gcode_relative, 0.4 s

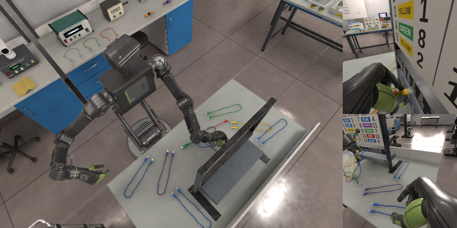R 332 -425 287, -12 63 -77, 98 18 -1, 14, tips 15 26 124, 15 68 125, 7 43 74, -10 41 66, -22 39 59. L 678 186 197, 56 13 -82, 0 -99 -16, 3, tips 17 -34 124, 16 -58 126, 6 -45 62, -10 -43 56, -22 -42 51. Base. Camera 808 -284 1322, -40 30 -87, 67 74 -6

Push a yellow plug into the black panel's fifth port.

T1 G91 G1 X0.0 Y0.0 Z0.0 A0.0 B0.0 C0.0 S13.5
T2 G91 G1 X1.5 Y1.0 Z-1.2 A0.0 B0.0 C0.0 S0.0
T2 M100 (thumb) -2.1 0.5 -0.3
